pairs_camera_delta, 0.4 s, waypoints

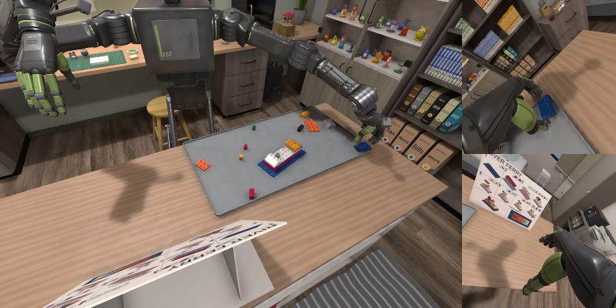R -400 -139 518, -1 70 71, 17 70 -69, 96, tips 15 -12 123, 21 106 124, 4 106 125, -13 107 122, -28 104 102. L 528 -48 830, -2 71 71, -97 17 -19, 58, tips 15 -10 124, 24 -83 125, 6 -83 125, -10 -40 66, -22 -39 60. Base. Camera 1390, 1 -70 -71

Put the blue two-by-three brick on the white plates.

R: position x=+0 y=+0 z=+0 rotation rx=+0.1 ry=+0.0 rz=+0.0 | L: position x=-1 y=+12 z=+12 rotation rx=+0.3 ry=+0.2 rz=-0.1 grip=-2 thumb thumb_x=+0 thumb_y=-4 thumb_z=+1 index index_x=+0 index_y=+3 index_z=+0 middle middle_x=+0 middle_y=+3 middle_z=+1 ring ring_x=+0 ring_y=+0 ring_z=+0 little little_x=+0 little_y=+0 little_z=+0 | base forward=+0 left=+0 turn_left=+0.0
